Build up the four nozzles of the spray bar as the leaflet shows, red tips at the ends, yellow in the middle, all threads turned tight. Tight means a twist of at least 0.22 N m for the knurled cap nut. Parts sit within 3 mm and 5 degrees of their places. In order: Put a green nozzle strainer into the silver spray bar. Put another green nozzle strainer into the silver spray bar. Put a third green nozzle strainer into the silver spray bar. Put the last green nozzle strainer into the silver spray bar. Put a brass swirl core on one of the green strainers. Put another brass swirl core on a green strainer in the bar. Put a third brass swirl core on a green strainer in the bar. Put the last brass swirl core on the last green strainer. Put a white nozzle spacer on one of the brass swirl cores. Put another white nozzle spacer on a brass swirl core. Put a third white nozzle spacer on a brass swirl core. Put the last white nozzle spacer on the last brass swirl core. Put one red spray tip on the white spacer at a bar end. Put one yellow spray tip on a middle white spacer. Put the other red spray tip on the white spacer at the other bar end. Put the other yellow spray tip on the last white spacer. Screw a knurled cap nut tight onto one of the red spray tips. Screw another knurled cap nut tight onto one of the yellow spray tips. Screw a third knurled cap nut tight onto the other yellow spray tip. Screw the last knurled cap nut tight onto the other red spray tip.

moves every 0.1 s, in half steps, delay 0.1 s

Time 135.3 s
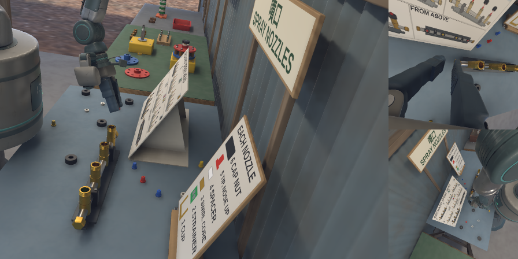C528 R455631501545584469477477405019e435482528

R502562495485548449500
R499564494483544453500
R496552491484534466500
R494538492489524476500
R497520495494512487500
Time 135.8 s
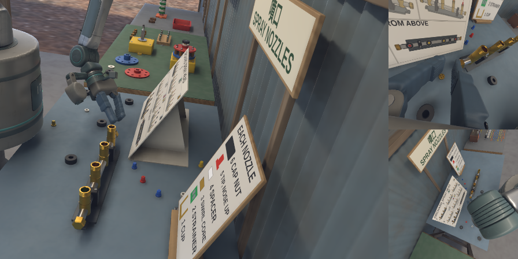C528 R455643500556557440435485426019e431513553

R498508496
hold
hold
R500512500
R500528500
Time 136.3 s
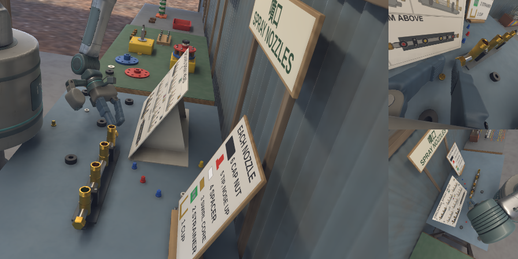C528 R455646499556552436430487430019e430519555

R500534500
R499528498
R499522498
R497518497
R497512499
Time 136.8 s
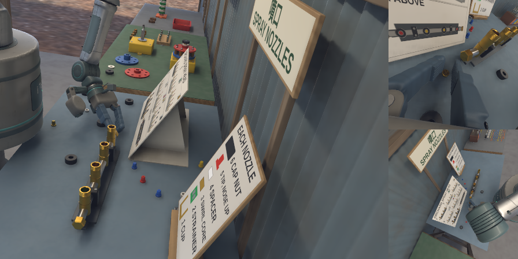C528 R455654500556552435430487430019e431527556

R499508498
R499504498
hold
hold
R499498498
R499496498
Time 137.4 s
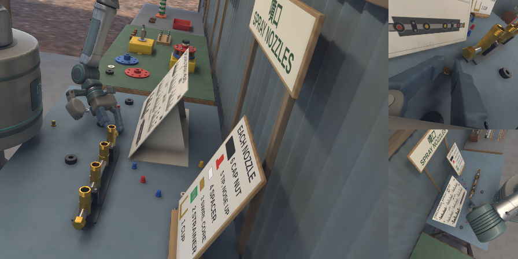C528 R455655500556552435430487429019e431529556

R499494498
hold
hold
hold
R499498498500500500492
hold
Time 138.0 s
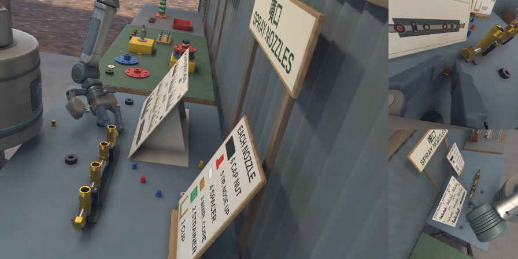C528 R455655500556553436430487429019e431528556

hold
R498498496500500500494
hold
hold
hold
R499478498502502499500
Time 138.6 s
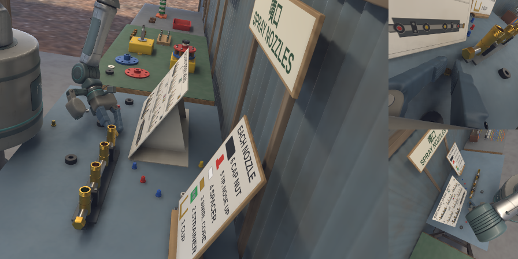C528 R455655500555553436430487429014e431528556

R498452496
R499424487500506500500
R498406477498510501500
R499400459498514501500
R500406443498516501500
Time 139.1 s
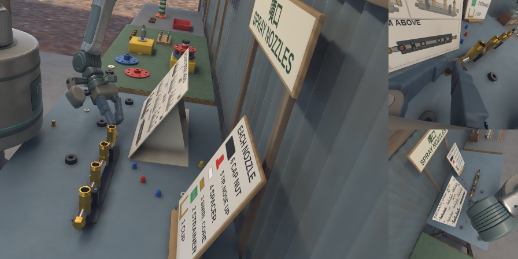C528 R455642498553553434428487432014e431514553

R501420420497516499500
R501436407497516499500
R500452396497518499500
R501466392498518501500
R502478389498518501500
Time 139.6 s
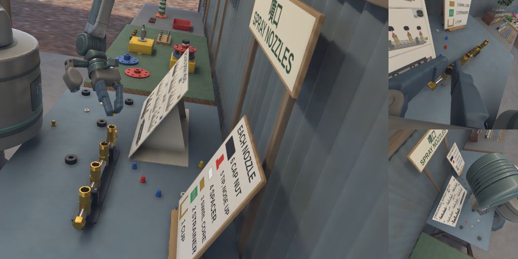C528 R456623478543553427419486443014e439495535

R501484387498518501500
R501486387497518499500
R501488387497518499500
R501488387500516500500
R502488389500516500500
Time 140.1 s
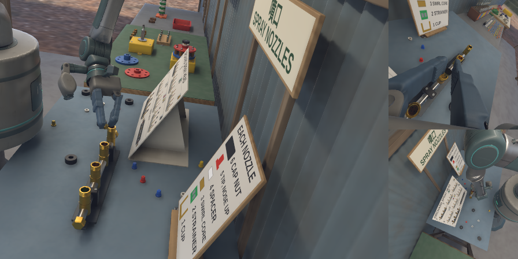C528 R457619450530552420411485457014e452492507

R499488388498516501500
R500490390498518501500
R502490391498516501500
R502492391499516498500
R501498394497514499500
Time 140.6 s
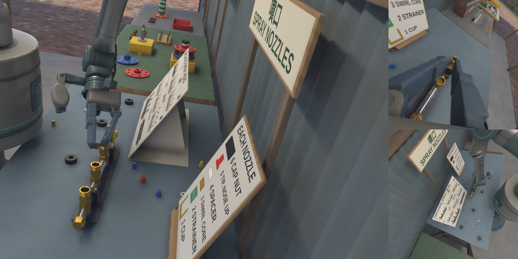C528 R458617421517552417406484470014e455489475

R502506400498512501500
R502516424498508501500
R500522452500506500500
R500516480
R498506496
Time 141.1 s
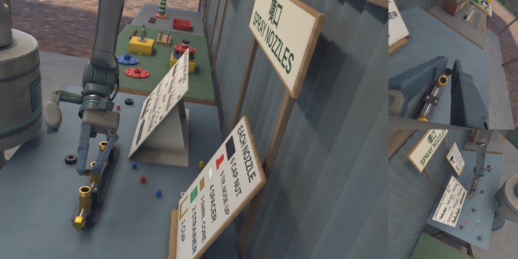C528 R458620398509552415404483480014e453491454

hold
hold
R498498501
hold
R499498503
hold
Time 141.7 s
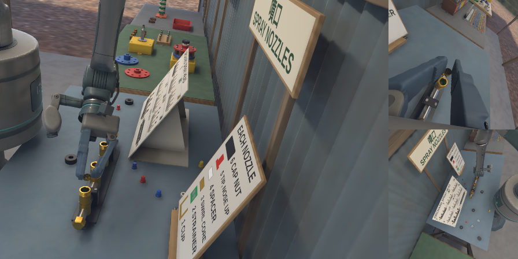C528 R458621397509552415404483480014e453492453

hold
R497496503
hold
hold
R492512506
R488526508
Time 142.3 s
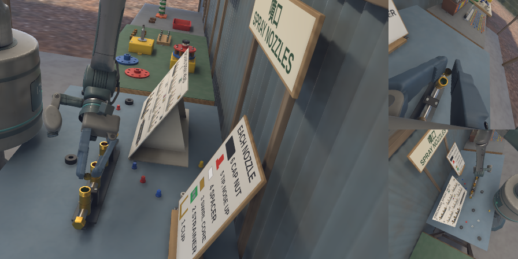C528 R458621398509552415404483480014e453492453

R488534508
R492532506
R494528505
R495520503
R496514502
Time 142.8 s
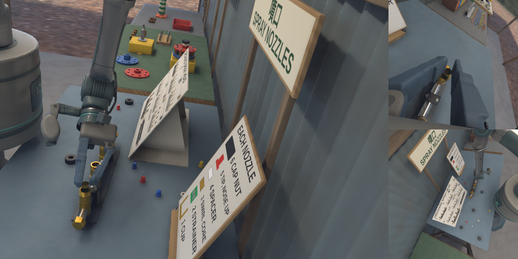C528 R457629399509552415404483480014e457501453

R496508502
R496504502
R498502501
hold
hold
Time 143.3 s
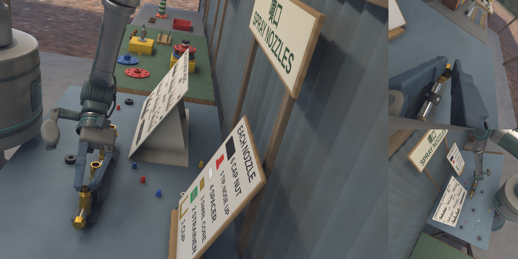C528 R456631399509552415403483480014e458503453

R498502501502500499510
R498502501502500499505
hold
R498502501500500500500
hold
hold
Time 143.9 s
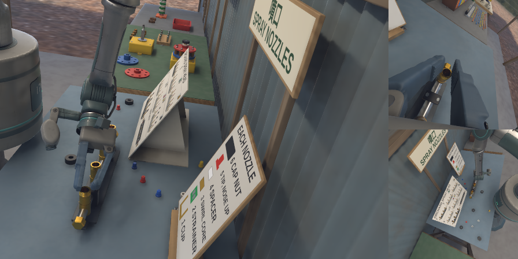C528 R456631399509551415403483480019e458503453

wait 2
R496478502
R494456511
R485448549
R478460592
R479476620
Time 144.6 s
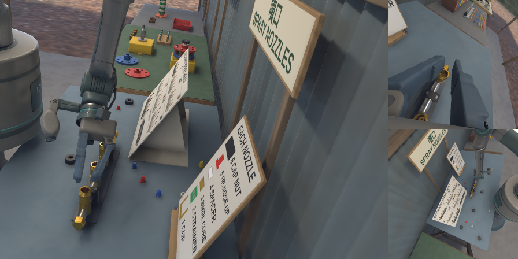C528 R455625403509552415403483480019e456497457

R478490629
R476502630
R476506628
R476508628
R476508628503500501500
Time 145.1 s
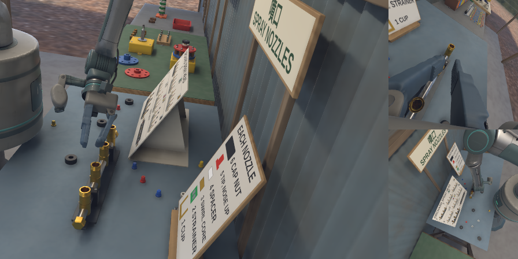C528 R450623434509552415403483480019e457496492

R476510630514494507500
R476514630529486515500
R477514627542476525500
R478516625550470532500
R479516626552464536500
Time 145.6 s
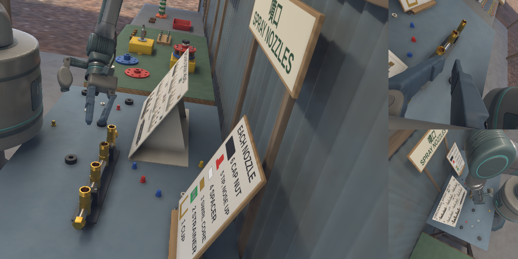C528 R444626467511565425408479468019e444489520

R479514631548462537500
R478512634540460534500
R479512635533458529500
R480512633521456517500
R484508631509454505500
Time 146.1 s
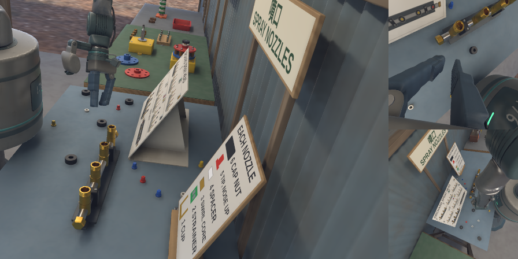C528 R439629500508590457432473431019e430476527

R483508625499456487500
R487506619492458473500
R490508611489462461500
R493510604490464454500
R494518597492468449500
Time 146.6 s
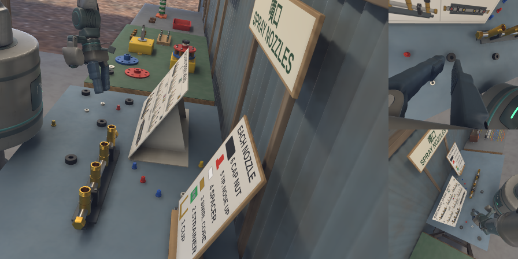C528 R435632532535585461459477412019e409481551

R494524591493470448500
R494538582495472447500
R497548570496474449500
R499550545498478457500
R501544522501484469500
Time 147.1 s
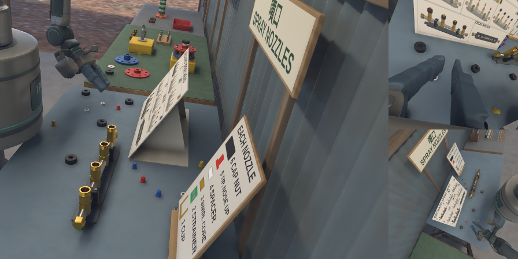C528 R434640554576558470474485405019e384508574

R502526504501490484500
hold
R499498498
hold
hold
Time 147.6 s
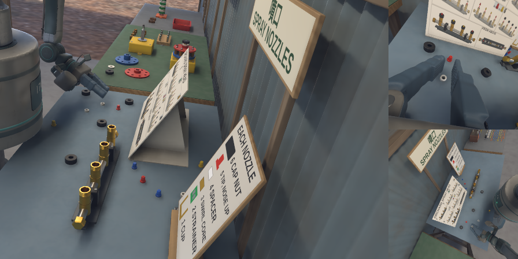C528 R434646557586546477480489403019e378522578

hold
R500498496
hold
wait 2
R498512496
R498526496
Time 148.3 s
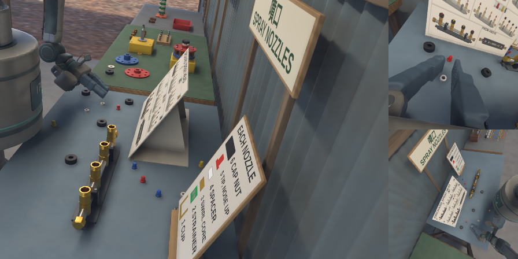C528 R434646557586546477480489403019e379522578

R497532497
R497528497
R497522497
R499518498
R499512498
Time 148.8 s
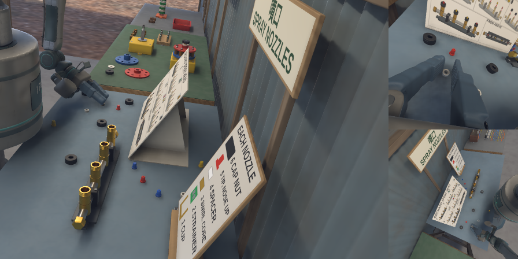C528 R434654557586546476479489403019e378529579

R499508498
hold
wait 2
R499498498
R499494498
hold
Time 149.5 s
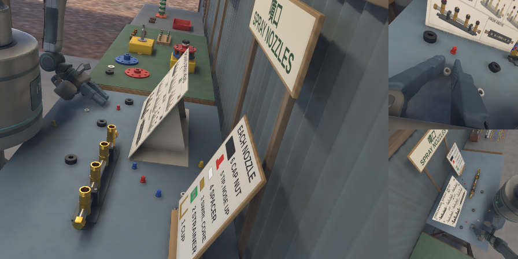C528 R434655557586546477479489403019e378531579

hold
hold
R498496496500500500492
hold
hold
hold
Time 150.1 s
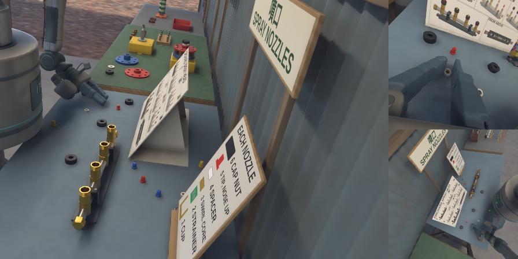C528 R434655557586546477480489403014e379530579

R499500498502500499496
hold
R499498498500500500496
hold
hold
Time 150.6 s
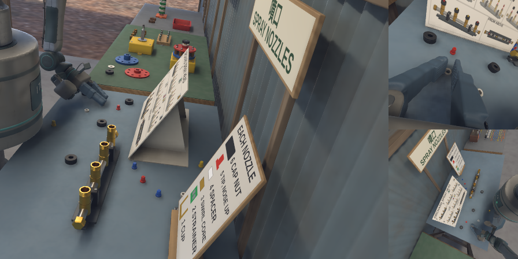C528 R434655557586546477479489403013e378530579

hold
R499476494500502500500
R502452486500506500500
R511434457500514500500
R516442444500516500500
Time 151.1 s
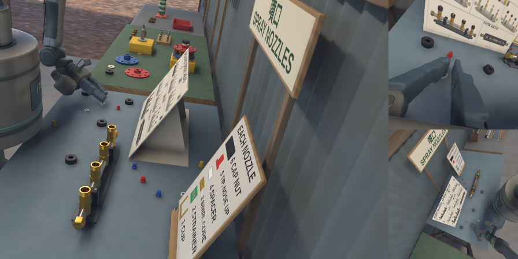C528 R434649555585546475477489403009e379526579

R512466459499512498500
hold
R497498499499500498505
hold
R498498496500500500500
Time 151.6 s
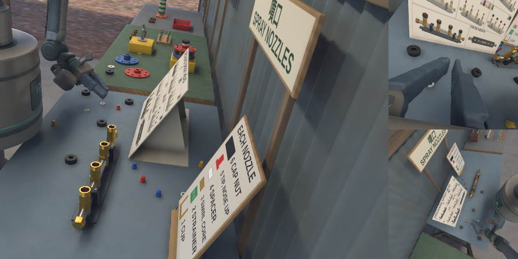C528 R436643549583546469471489405013e383519577

R501498497500500500497
R499498498
hold
R499498498500500500505
R495500509500498500500
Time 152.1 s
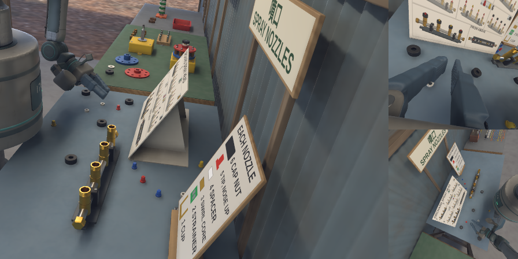C528 R436643549583546469471489405014e383519577

R491504524500494500500
R486508535502490499500
R486512537502488499500
R489510525
R495504509
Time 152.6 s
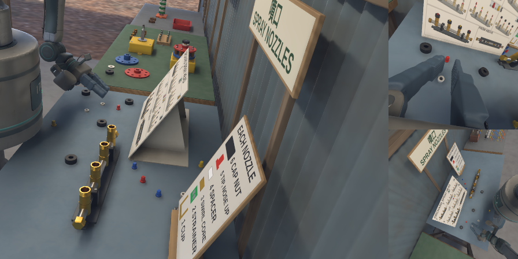C528 R434646556585546475477489403019e379521578

hold
hold
R498512496500498500500
R498528496
R500534496
R499528498
